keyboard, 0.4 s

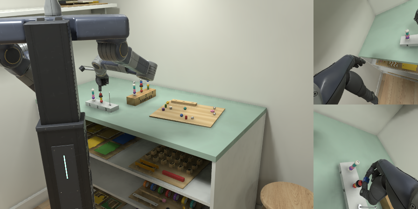R -352 575 1747, -1 100 4, -15 -4 99, 4, tips 18 33 106, 18 58 108, 7 45 64, -10 43 57, -22 41 52. L -641 465 1595, 0 100 0, 17 0 -99, 96, tips 15 12 123, 21 -106 124, 4 -106 125, -13 -107 122, -28 -104 102. Base. Camera 683, -1 36 93, 100 2 0

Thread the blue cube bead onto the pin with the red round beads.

R> d1 f14 x4 thumb -1 0 1 index -1 1 0
